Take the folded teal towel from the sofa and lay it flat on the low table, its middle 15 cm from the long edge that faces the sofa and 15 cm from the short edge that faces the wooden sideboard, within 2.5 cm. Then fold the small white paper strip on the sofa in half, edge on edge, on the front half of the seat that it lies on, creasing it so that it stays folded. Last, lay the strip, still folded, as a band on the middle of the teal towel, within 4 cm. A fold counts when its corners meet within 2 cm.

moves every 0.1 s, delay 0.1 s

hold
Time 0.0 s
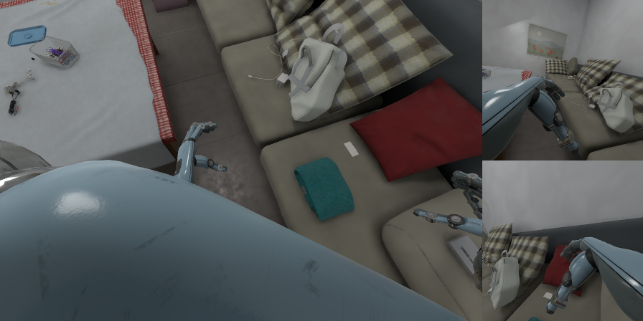C569 R614606267460563567580489559108t516523626i525655627m507655627r489656622l472656603e549595163 L481624307573562530526516405108t516477626i525345627m507345627r489344622l472344603e412580204 E526569

E503492
E510474
E517459
E517459
hold
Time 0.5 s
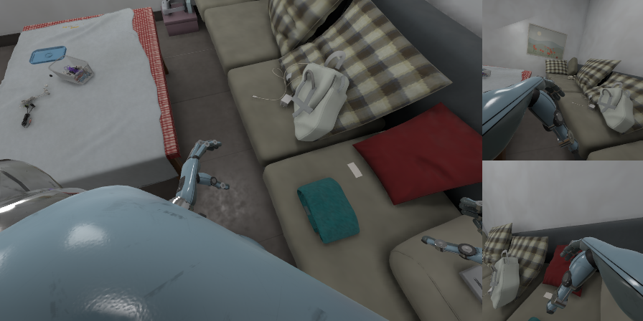C563 R615608259463563568583489555108t516523626i525655627m507655627r489656622l472656603e545597158 L484626306574562527521516404108t516477626i525345627m507345627r489344622l472344603e410581206 E528562

hold
hold
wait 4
Rm500499500
Ri498500500m499483502r500492502l500499501
Ri494500500m498453495r499464503l502478513
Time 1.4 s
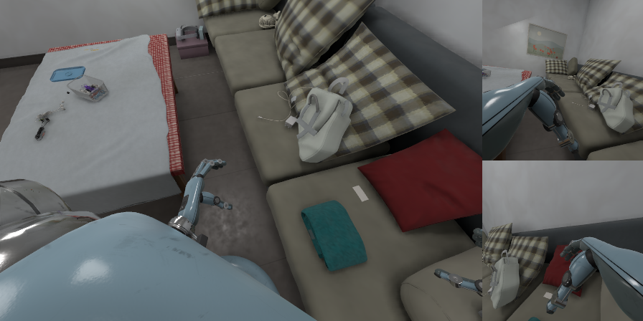C559 R616609255465563569584489553108t516523626i525655627m507655627r489656622l472656603e543598156 L486628305575562525519516403108t516477626i525345627m507345627r489344622l472344603e410583207 E530558

Ri492500500m500425471r500427484l506436512
Rm502434455r501422460l509412481
Rm502463462r501448450l505432451
Rm501489481r501480469l502470450
Rm500498494r501495486l501494475
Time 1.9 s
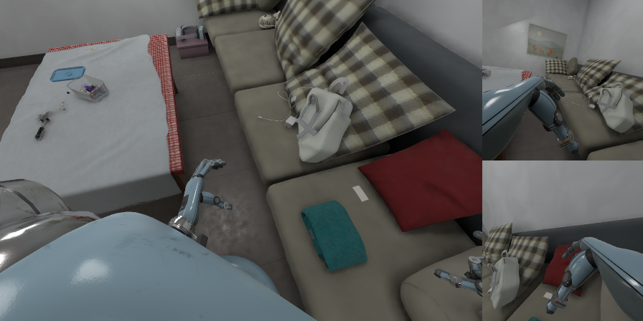C559 R616609255465563569584489553074t516522627i517655627m507570585r489566581l479562580e543598156 L486628305575562525519516403108t516477626i525345627m507345627r489344622l472344603e410583207 E530558

Rt500500499r501498495l501499491
Rr501499497l501500497
R499500502500499499500r500500497
R497501511497494496500t500498500r500500498l501500499
R492502527493486490500l501500499e525504511
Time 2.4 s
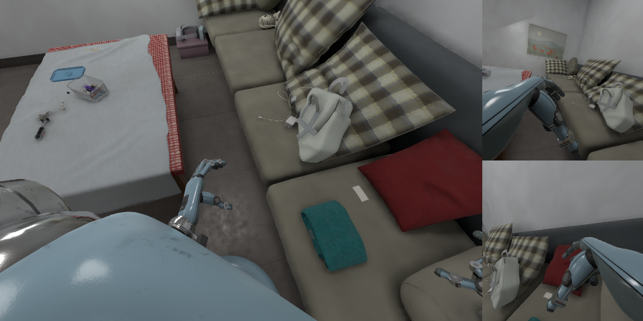C559 R616609255465563569584488553070t516525627i517655627m507569582r491563573l479561564e543598156 L486628305575562525519516403108t516477626i525345627m507345627r489344622l472344603e410583207 E530558

R487503541489476483500e538506521
R485502548487469475500e551503527
R485500549485464469500e559497532
R488498544484462465500e562490537
R495495535485463464500e558483537
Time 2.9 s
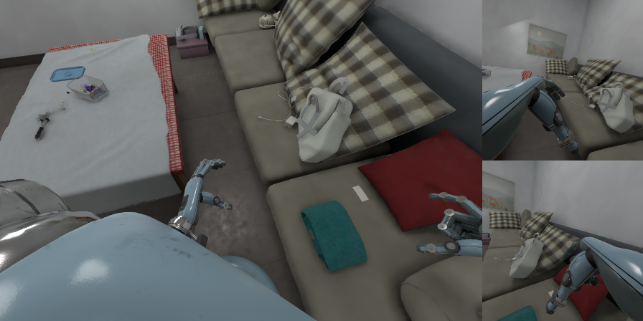C559 R609611275468588536542479588073t516523627i517655627m507569582r491563572l479561563e567599168 L486627305574562525519516403108t516477626i525345627m507345627r489344622l472344603e409583207 E530558

R502493525486467466500e551479534
R507492516488473471500e540479528
R508492510492481479500e527483520
R506494505496489488500e515490511
hold
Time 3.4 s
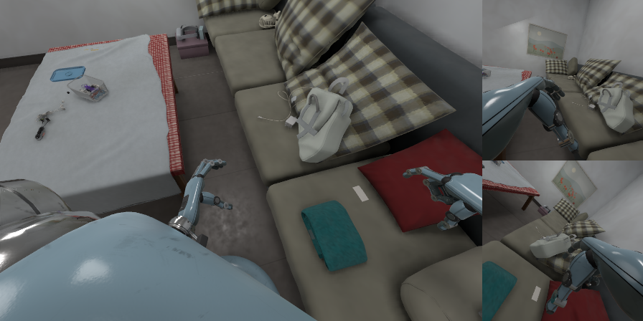C559 R613609287513599505479498598073t516523627i517655627m507569582r491563572l479561563e592589184 L486628305574562525519516403108t516477626i525345627m507345627r489344622l472344603e410583207 E530558

hold
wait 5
R500500500
hold
hold
L508498498503503501500
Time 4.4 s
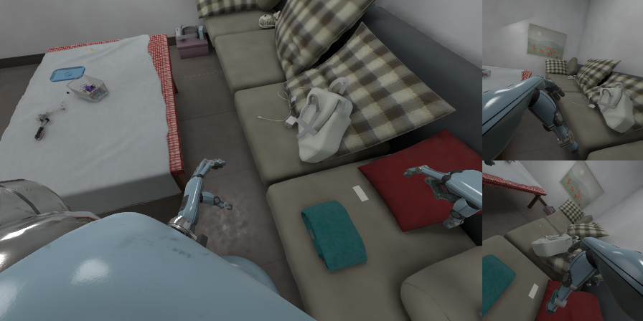C559 R614608287516599505476500597073t516523627i517655627m507569582r491563572l479561563e593588185 L486627305574562525519516403108t516477626i525345627m507345627r489344622l472344603e409583207 E530558

L518495496506507503500
L527493494508509504500
L533493493511511505500
L535492492512513505500
L536491492511514505500
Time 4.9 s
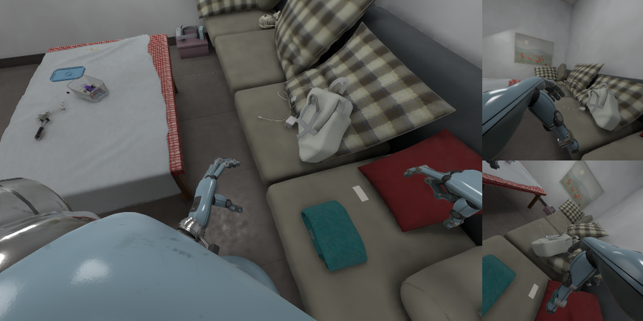C559 R614608287516599505476500597073t516523627i517655627m507569582r491563572l479561563e593588185 L497625303574564523505529404108t516477626i525345627m507345627r489344622l472344603e411586210 E530558

L536491492511514505500
L536491492512513505500
L536491492512513505500
L536491492512513505500
L536491492512513506500
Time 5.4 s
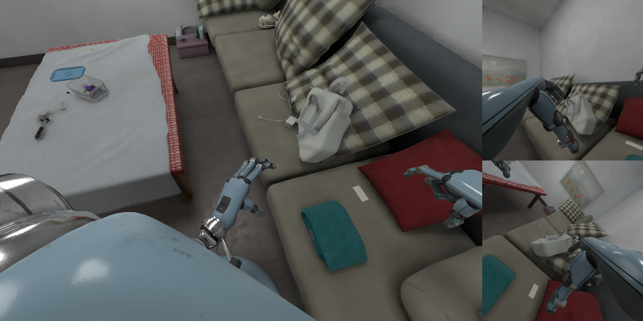C559 R614608287516599505476500597073t516523627i517655627m507569582r491563572l479561563e593588185 L520620297572567519475551418108t516477626i525345627m507345627r489344622l472344603e415596221 E530558

L536491492512514506500
L536490492511514505500
L535490492511513505500
L536491492512513505500
L536491492512513505500
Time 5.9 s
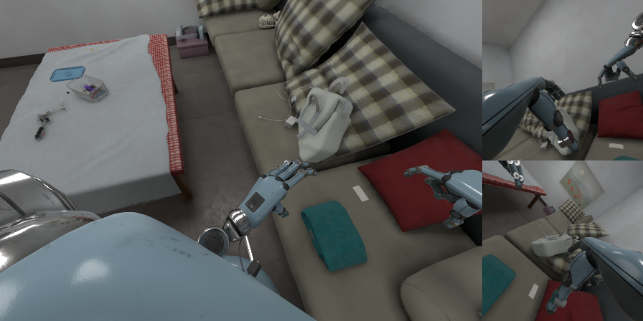C559 R614608287516599504476500597073t516523627i517655627m507569582r491563572l479561563e593588185 L538615293570570517452562438108t516477626i525345627m507345627r489344622l472344603e425602223 E530558

L536490492511513505500e533511504
L536490492511513505500e533511508
L535491493512513505500e525512520
L533492493511512505500e518512529
L526493494508510504500e512509529
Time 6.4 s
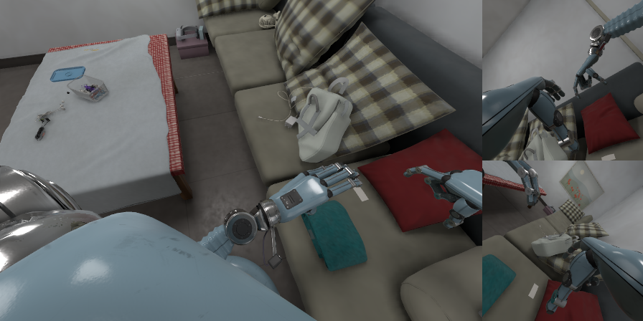C559 R614608287516599504476500597073t516523627i517655627m507569582r491563572l479561563e593588185 L558611288566573516434568468108t516477626i525345627m507345627r489344622l472344603e441609229 E530558

L518494496506507503500e508507524
L509496498
hold
hold
hold
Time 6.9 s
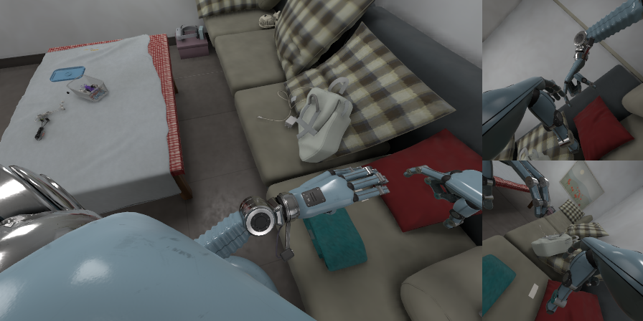C559 R614608287516599505476500597073t516523627i517655627m507569582r491563572l479561563e593588185 L566609286565575516428567482108t516477626i525345627m507345627r489344622l472344603e446612238 E530558

L500500500
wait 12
R499502500 L500502500
R499507500e504501497 L500507500e494506510
R500512500499500500500e507504495 L500512500e492513513
R500517500e507509496 L500517500e494517510
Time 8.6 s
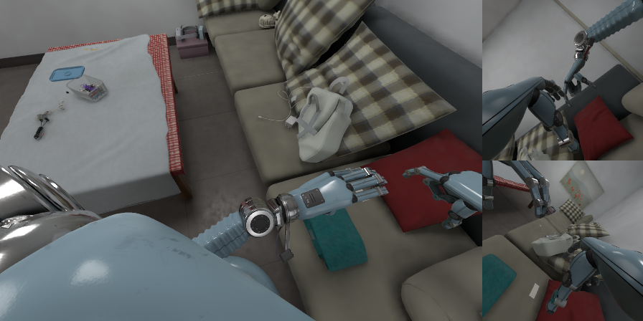C559 R613609286516599504476500597073t516523627i517655627m507569582r491563572l479561563e594586183 L566610285565575516428567482108t516477626i525345627m507345627r489344622l472344603e443612240 E530558

R500521500e505513495 L499520500e495519510
R500525500e504515495 L499524500499501500500e494520511
R500526500e503516496 L500525500e495520510
R500522500e504516497 L500522500500500500500e497519507
R500519500e504515498 L500520500e498519504
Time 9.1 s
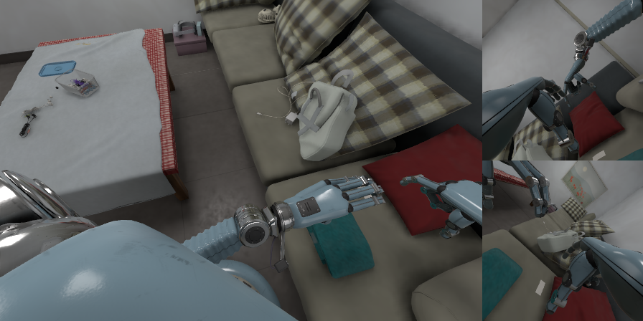C559 R610611282516599503476501597073t516523627i517655627m507569582r491563572l479561563e593583177 L563611281564575515427566481108t516477626i525345627m507345627r489344622l472344603e438610240 E530558

R500520500e504515498 L500520500e498519504
R500521499e504516498 L500521499e498519504
R500521500e504516498 L500521499e498519504
R500519500499500500500e504516499 L500519500e499519503
R500519500e504516499 L499519501e499519503
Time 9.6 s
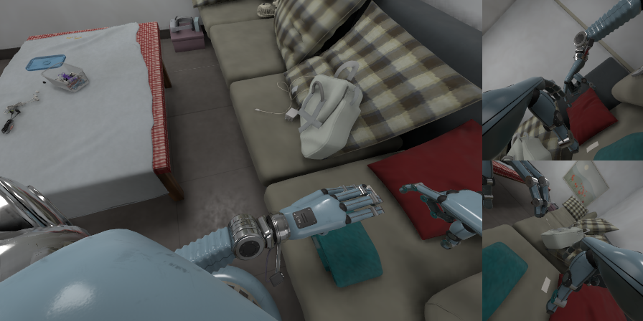C559 R607610276516599503476501597073t516523627i517655627m507569582r491563572l479561563e592579170 L560611275564575516427566481108t516477626i525345627m507345627r489344622l472344603e434609237 E530558

R500520500e503516498 L499520500e498519504
R499519500e503515497 L500519500e499519503
R499518500e503515497 L500518500e500519502
R500521499e502516497 L500521499e499519503
R500521500e502515498 L500521499e498519504
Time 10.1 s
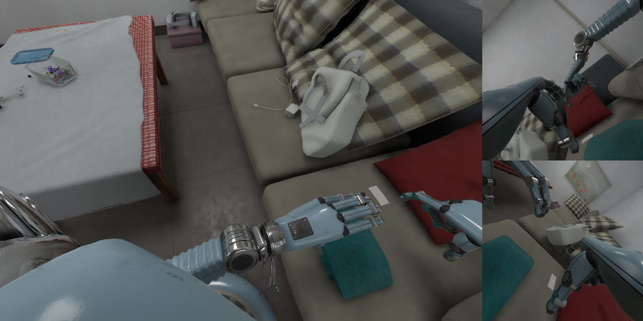C559 R604609270516599503476501597073t516523627i517655627m507569582r491563572l479561563e590575163 L556609269565575516428566481108t516477626i525345627m507345627r489344622l472344603e430607233 E530558

R500519500e503514498 L500519500e499518504
R500518500e502514498 L500518501e499518503
R500518500501500500500e502514498 L500518500e499518503
R500518500e503513497 L500518500e498518503
R499516500e503512498 L500517500e499518503
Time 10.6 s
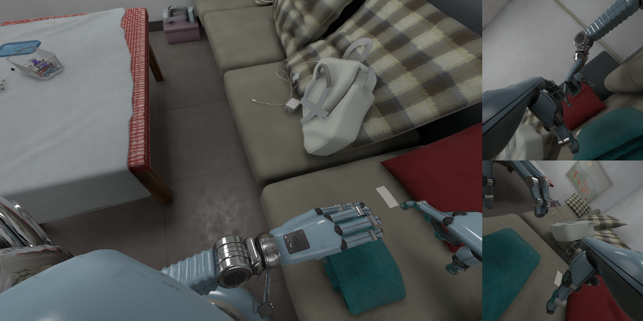C559 R600607265516599504476501597073t516523627i517655627m507569582r491563572l479561563e588571156 L553608264564575516428566481108t516477626i525345627m507345627r489344622l472344603e425604229 E530558

R500512500e504510498 L500512500e500517502
R500506500e503504498 L499507500e499511502
R500501500501500500500e502499498 L499502500501500499500e499504502
Le499500502
hold
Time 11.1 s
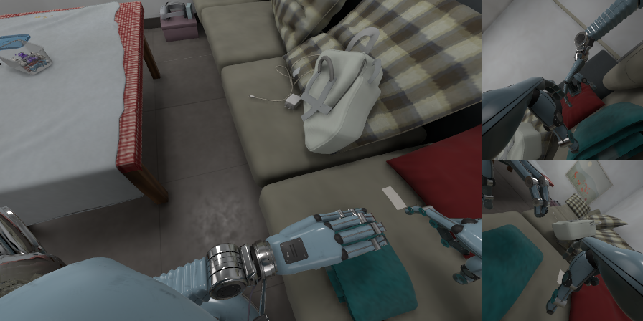C559 R598604261517598505476500597073t516523627i517655627m507569582r491563572l479561563e588567151 L551604260565574516428567482108t516477626i525345627m507345627r489344622l472344603e423604227 E530558

hold
hold
hold
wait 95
Le499501504
Le497502510
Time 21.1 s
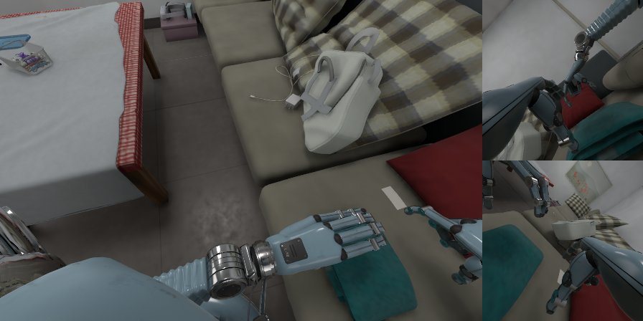C559 R598604261517599505476500597073t516523627i517655627m507569582r491563572l479561563e588567151 L551605260565574516428567482108t516477626i525345627m507345627r489344622l472344603e423604227 E530558

Le496502514
Le496502515
Le497501515
Le497501516
Le497501517
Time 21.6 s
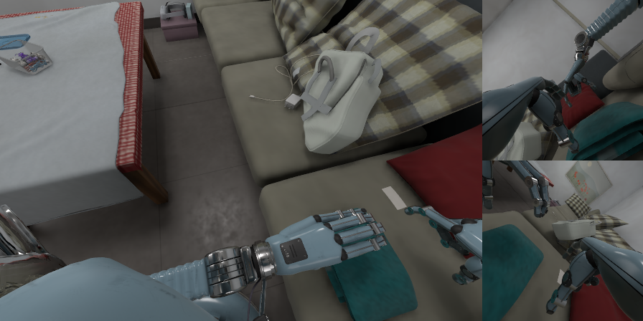C559 R598604261517599505476500597073t516523627i517655627m507569582r491563572l479561563e588567151 L551604260565574516428567482108t516477626i525345627m507345627r489344622l472344603e421605234 E530558

L500500500e497501518
Le498501520
L500500500e498500524
Le498499528
Le499499533
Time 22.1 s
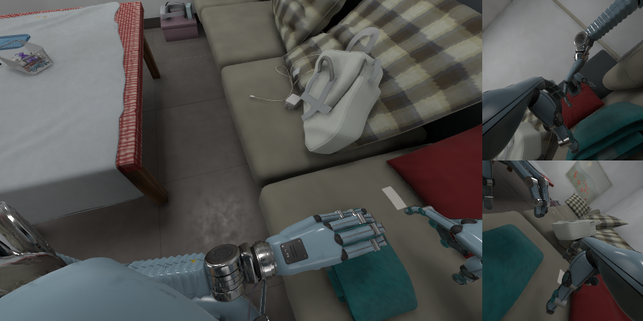C559 R598604261517599505476500597073t516523627i517655627m507569582r491563572l479561563e588567151 L551605260565574516428567482108t516477626i525345627m507345627r489344622l472344603e420605244 E530558

Le501498540
R499505500 L500504496e502498528
R498513499 L502512488
R497523498499501500500 L504521482500501501500
R496532498 L505527478e503503464
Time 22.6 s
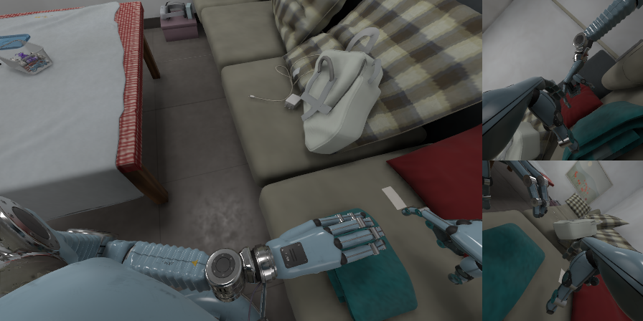C559 R598608261517599504476500597073t516523627i517655627m507569582r491563572l479561563e586569151 L552608257565574516428567482108t516477626i525345627m507345627r489344622l472344603e420605252 E530558

R496535498500501499500 L508529482500502500500e507503470
R496534498 L513526492
R496529498500501500500 L517518500
R497522498 L520508504
R498513499 L521501506
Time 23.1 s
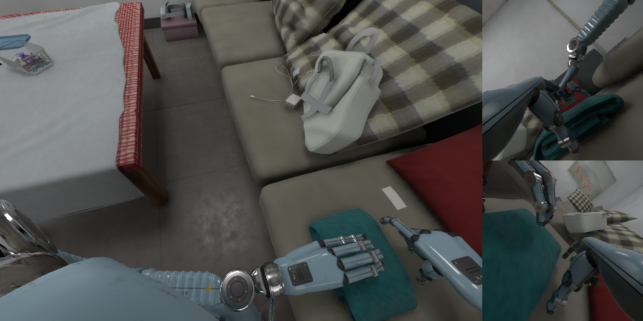C559 R596625260517598503478501597073t516523627i517655627m507569582r491563572l479561563e581576151 L558621251565574515428567484108t516477626i525345627m507345627r489344622l472344603e426607244 E530558

L522501506
L523500506
L522500506
Rt502501500 L517501505i500512500m500512500r500512500l500506503
Rt503501500 L507502503500499499500l500509503
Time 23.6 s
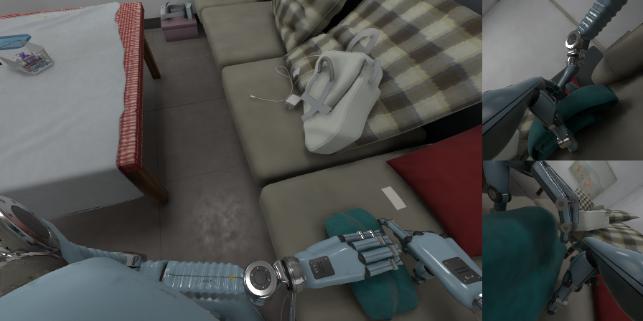C559 R596628260518598503477501597073t515522626i516655627m507569582r491563572l479561563e581577152 L569621254564575514427566484108t516477626i525345627m507345627r489344622l472344603e437611248 E530558

L500503501i500512500m500512500r500512500l500511502
L499503501i500512500m500512500r500512500l500512500
R499503499 L499504501i500512500m500512500r500512500l500511499
Rt503499500 L499505501t501502499i500499500m500499500r500505500l500504499
L499506501t501496500i500500501m500498500
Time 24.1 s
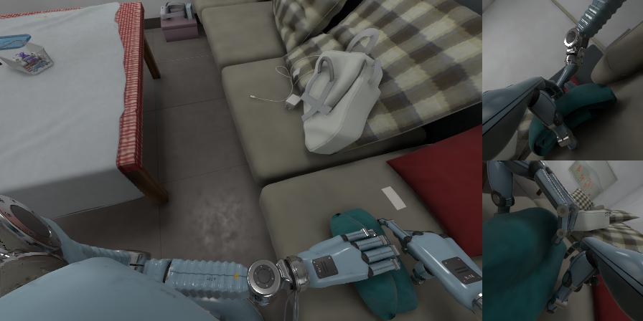C559 R596628260518598503477501597072t516524626i516655627m507569582r491563572l479561563e581577152 L569622254563576514426565483092t515473628i525365627m506364627r489364622l473362607e438611248 E530558

L497506501t501487501i499510502m500504500r500503500
L496506501t501478501i499521501m500511500r500505501l500501501
L497506501t501479501r500506501
L497505501t501481501r500506501
Rt499500500 Lt501481498i499523500m500514500r500506501l501504502
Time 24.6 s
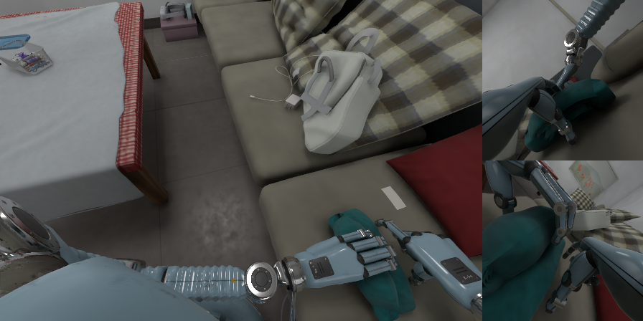C559 R596628260517598502477502597073t518523626i516655627m507569582r491563572l479561563e580577151 L568624253564575515427566484081t516460629i525363627m506363627r489360622l472361606e436610243 E530558

R500499500t498500500 Lt501482501i499523500m500510500r500506500l501504502
L500500500
Lm500508499
Lr500506500
R502496501 L498495500
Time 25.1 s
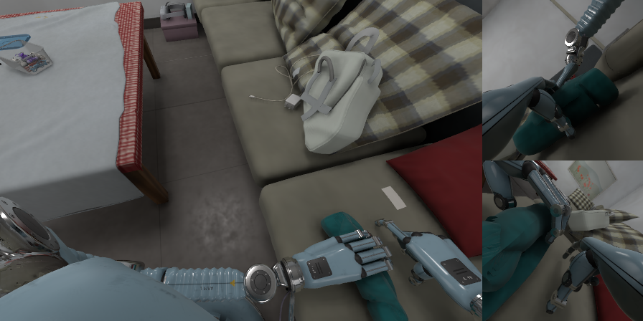C559 R596628260517598503478501597073t517523626i516655627m507569582r491563572l479561563e580577151 L568624254565575515427566483069t516455630i525368627m507371628r489365622l472363607e436610243 E530558

R506489502 L495484500
R509482502 L493473499500500499500
R510479502 L492469498
R510480503 L492470497
R509483502 L493474498
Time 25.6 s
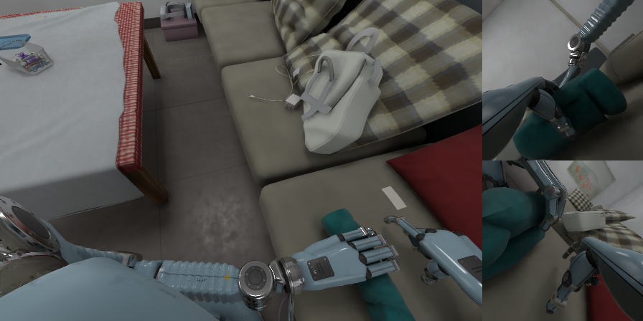C559 R599621261517598503478501597073t517523626i516655627m507569582r491563572l479561563e583573152 L565615253565575515427567483068t516455630i525369627m507372627r489365622l472363607e433610249 E530558

R507488501 L495482499
L497492499
hold
L500499500
hold
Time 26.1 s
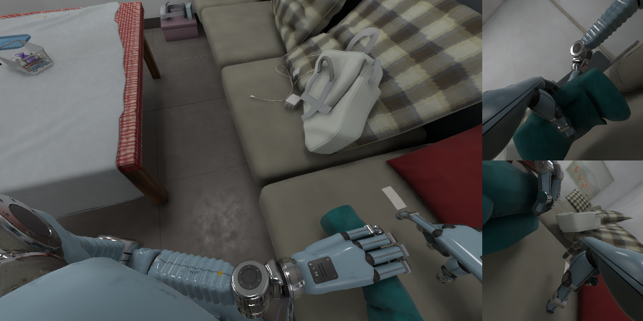C559 R602616261517598503478501597073t517523626i516655627m507569582r491563572l479561563e586571152 L563607252565575515427567483068t516455630i525369627m507372627r489365622l472363607e432609254 E530558

Lt500483500r500506501l501502500
L496498504500499500500
L489496513500497500500e490497506
L480494523500495500500
L473492531500493500500i499518501m500505500r500505500l501503501
R502500506501499501500t500508501i500488500 L469490536500491500500
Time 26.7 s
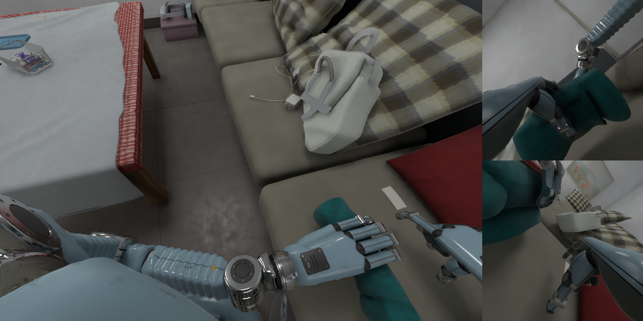C559 R602616261517598503478501597073t517523626i516655627m507569582r491563572l479561563e586571152 L558605258564575518428567480067t516455630i525370627m507372627r489367623l472364607e428608256 E530558

R505501516503499503500t500510502 L468490538500490500500e473488502
R508503524505498504500t500511500i500488500 L468490538501490500500e473487503
R510504529507498506500t500511500i500488500 L468490538501490500500e474486502
R511504531507498506500t500511500i500488500 L468490538500490500500
R511504532507498506500i500495500 L468490539500490500500
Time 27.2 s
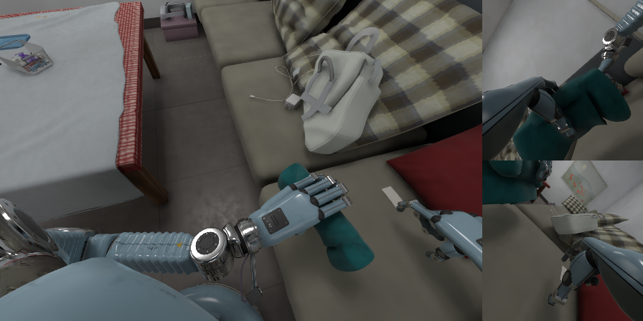C559 R605617271510599511475492597053t517535627i517640627m507569582r491563572l479561563e589575161 L541600280560575529433567468067t516455630i525370627m507373628r489367623l472364607e412600258 E530558

R511503532507498506500t500505499i500497500 L468490539501490500500
R511503531507498506500t500505498 L467490539501490500500e479483503
R511504531507498506500 L467489539500490500500e480482504
R511505532507498505500t500504500 L468490538500490500500e482482502
R510504529507499505500i500495500m500499499r500500499l501500499 L467490538501489500500e483483501
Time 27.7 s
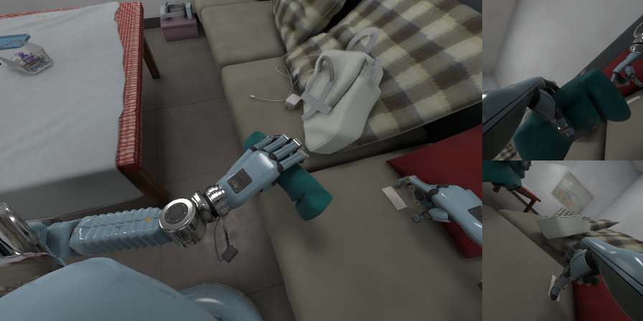C559 R611620290497597524473476593040t517544628i517632627m507569582r491563572l479561563e591584180 L523594302554575538439566456067t516455630i525370627m507373628r489367623l472364607e400591260 E530558

R508503524506499504500t499501500i499499500l501500500 L465490538501489500500
R506502516504499503500 L464491536500489500500t499484499
R503500507i500502500 L463491534500489500500
L461492532501489500500e485483491
L458493530501488501500e486483489
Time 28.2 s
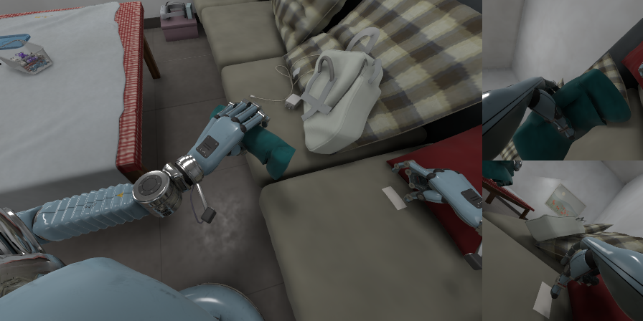C559 R615621301490594533472466590037t516546628i516631627m507569582r491563571l480561563e590588194 L504589322546575548449566445069t515457630i525370627m507373628r489367623l472364607e390581259 E530558

L457494529501488501500e488485486
L456495526500488500500e489487483
L454496523500488500500e491488480
L452496521501487500500e492490478
L451496519501487500500
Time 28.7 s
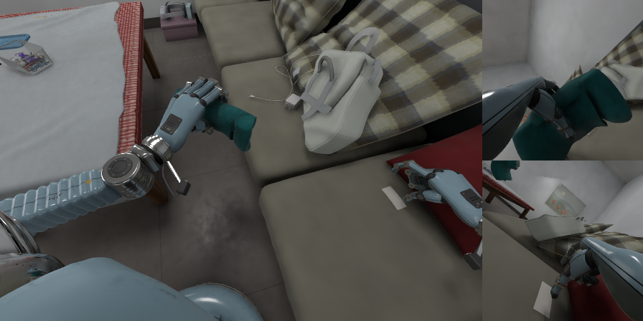C559 R615621301490594532473466590037t516546628i516631627m507569582r491563571l480561563e590588194 L477586339534575557462566436070t515458629i525370627m507373628r489367623l472364607e382571249 E530558

L450498516500488500500
L449499513500488500500e497493473
L449500510501488500500e499494474
L449500507501488501500e501495475
L449500505500488501500
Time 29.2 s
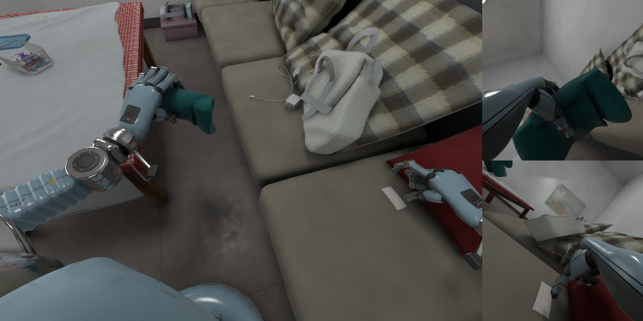C559 R615621301490594532473466590037t516546628i516631627m507569582r491563571l480561563e590588194 L449585347521574564477567429070t515458629i525370627m507373628r489367623l472364607e380567235 E530558

L449501504500488500500l501502500
L449501503500488500500
L449501502500489500500e504498482
L449501502501489500500e504499485
L450502502501488500500
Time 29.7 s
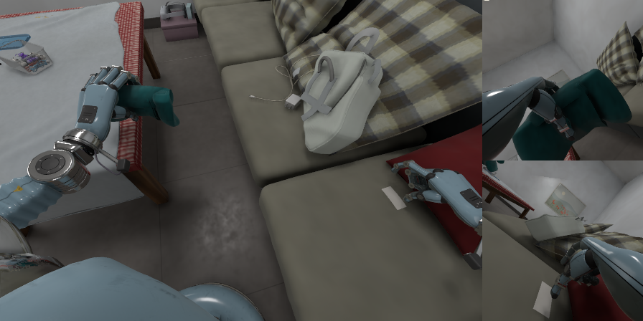C559 R615621301490594532473466590037t516546628i516631627m507569582r491563571l480561563e590588194 L423586349508575566491566426070t515458629i525370627m507373628r489367622l472364606e382566225 E530558

L450501502500488501500
L450501502500489501500
L450501502500489500500e502501497
L450501503500488500500e499499500
L449501502500488500500e498498503
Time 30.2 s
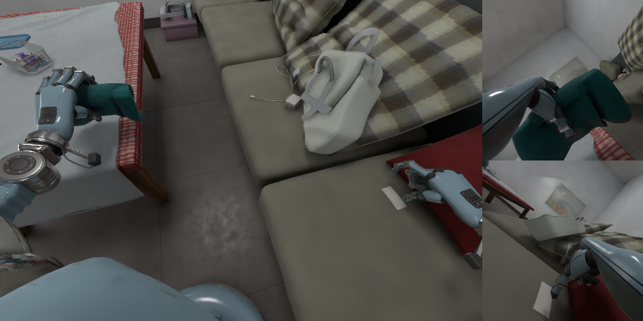C559 R615621301490594532473466590037t516546628i516631627m507569582r491563571l480561563e591588194 L394587351494575566507567426070t515458629i525370627m507373628r489367622l472364606e384567220 E530558

L456506499500490500500e502504501
L468513494501493501500e510515497
L483519488500495501500e518523490
L497519481500497500500e523523483
L505515477e525520479
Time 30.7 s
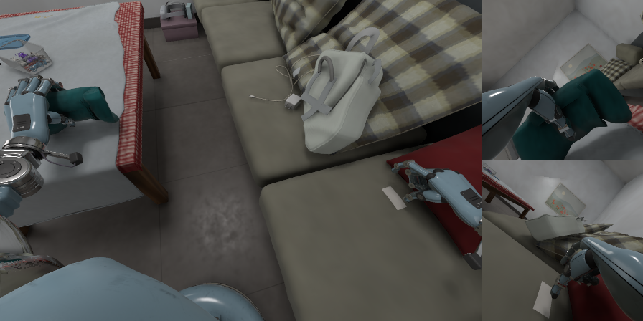C559 R615621301490594532473466590037t516546628i516631627m507569582r491563571l480561563e591588194 L374593349483575565518567428070t515458629i525370627m507373628r489367622l472364606e388573218 E530558

L507512477t501483500i499516500m499507499r500504500l500504502e526517479
L506510478t502483499m499506499r500505500l500505502e527516480
L506509479i499514501m500506499r500505500l499501500e533521484
L506510482r500505500
L504510484
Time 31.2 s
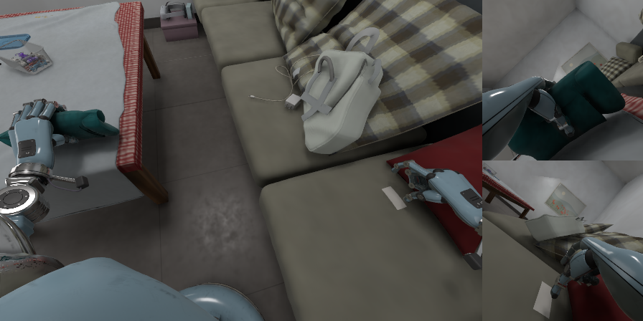C559 R615621301490594532473466590037t516546628i516631627m507569582r491563571l480561563e590588194 L376600337482574565519567428058t515451630i525376626m506377627r489373622l473367607e404584207 E530558

L503509488m500504500r500505500l501501500
hold
L500505500
hold
hold
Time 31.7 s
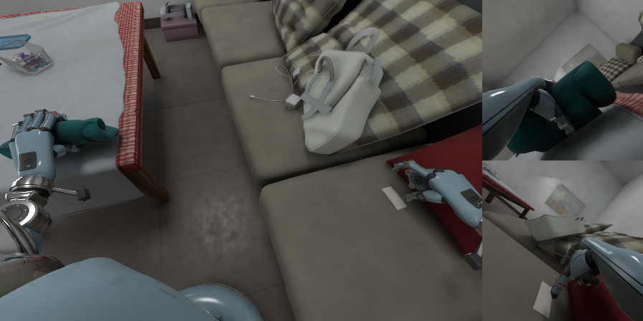C559 R615621301490594532473466590037t516546628i516631627m507569582r491563571l480561563e590588194 L378602332483574565519567429059t516451630i525375626m507377628r489375622l472366606e416591205 E530558

L500503502t501486499i499514502
L500502502t500494500i499506501m500502500r500501500
L500501502t500500501i500499500m500499500r500499500l500499500
L500499501t500500501i500497500m500497500r500497500l500498500
L500498501t500504499i500496500m500495500r500495500l500495500
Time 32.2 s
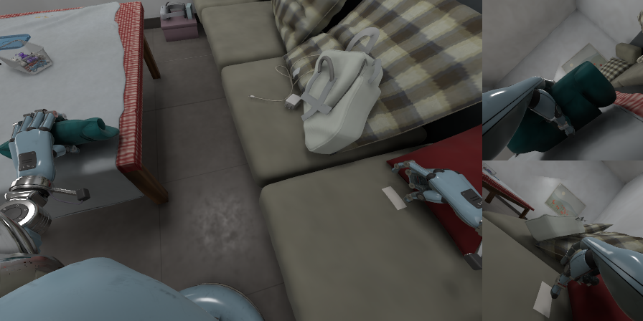C559 R615621301490594532473466590037t516546628i516631627m507569582r491563571l480561563e590588194 L378601332483574565519567428062t515452630i525373625m507376628r489374622l472366606e414589204 E530558

L500498501t500517498i500477501m500479498r500479501l501482499
L500497501t501524495i500472500m500471498r500469500l499474490
L500497500t501525494i499475499m499470496r500469496l501481490
L500498500t501523493i500488499m499476496r500488498l503496497
Lt500515495i500500501m500490499r500501500l502503503
